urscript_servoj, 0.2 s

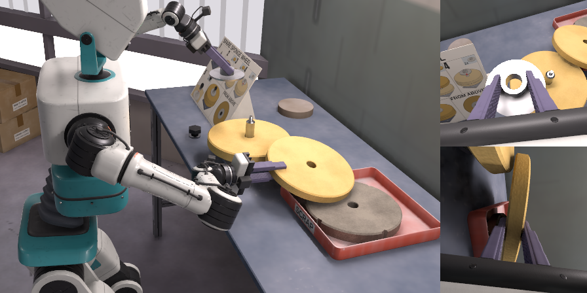R joints 67 21 -105 103 -24 -75 29, 594 7 104, 97 21 -12, 17 -21 96, 29. L joints 101 82 -72 120 80 -77 -144, 509 362 308, 71 -5 -71, -7 -100 1, 48. Torso joints 324. Base. Camera 69 -1300 913, 22 86 -47, 97 -23 4
servoj([1.1761, 0.3637, -1.8349, 1.8024, -0.4169, -1.3162, 0.5100]) # right
rq_move(198) # right
servoj([1.7587, 1.4227, -1.2577, 2.0983, 1.3955, -1.3416, -2.5091]) # left
rq_move(160) # left
set_torso([0.324])
set_base([0.000, 0.000, 0.0000])

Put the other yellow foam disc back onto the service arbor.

servoj([1.2169, 0.3865, -1.8372, 1.8436, -0.3922, -1.3084, 0.4956]) # right
rq_move(209) # right
servoj([1.7622, 1.4222, -1.2547, 2.0976, 1.3985, -1.3456, -2.5098]) # left
rq_move(183) # left
set_torso([0.322])
set_base([0.000, 0.000, -0.0001])
